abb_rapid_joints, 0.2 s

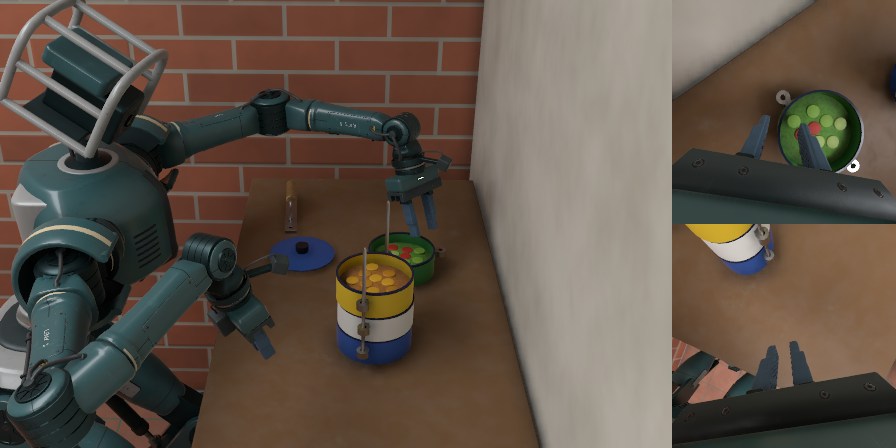R joints 95 81 -73 138 -81 84 23, 344 -246 920, 30 22 -93, 59 -81 0, 18. L joints 94 39 -90 67 -81 74 -20, 626 232 863, 24 -25 -94, -74 -67 -1, 40. Torso joints 246. Base. Camera 490 -1352 1775, -2 87 -50, 100 3 0
T_ROB_R: MoveAbsJ [95.5,80.8,-73.0,137.9,-80.9,83.8,22.8], vmax, fine, tool0;
T_ROB_R: g_MoveTo 17.6;
T_ROB_L: MoveAbsJ [94.1,38.9,-90.1,67.0,-81.5,74.1,-20.5], vmax, fine, tool0;
T_ROB_L: g_MoveTo 39.9;
Set_torso [246.0];
Set_base [0.0,0.0,0.0];

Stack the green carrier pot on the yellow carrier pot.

T_ROB_L: MoveAbsJ [93.8,38.8,-90.0,66.5,-81.4,74.0,-21.0], vmax, fine, tool0;
Set_base [-0.2,0.0,0.0];
